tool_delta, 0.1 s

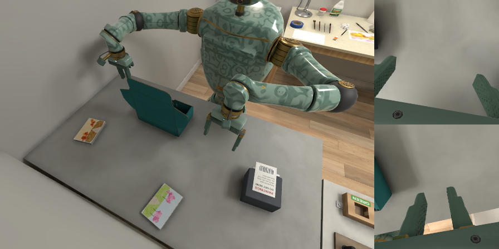R -305 568 720, 0 100 1, -88 -1 47, 30. L 124 563 352, -15 96 -23, -81 1 58, 110. Base. Camera 707, 0 80 60, 100 0 0

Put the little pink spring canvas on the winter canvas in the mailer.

R500500500500500500500 L529484510503504484500 B500500500
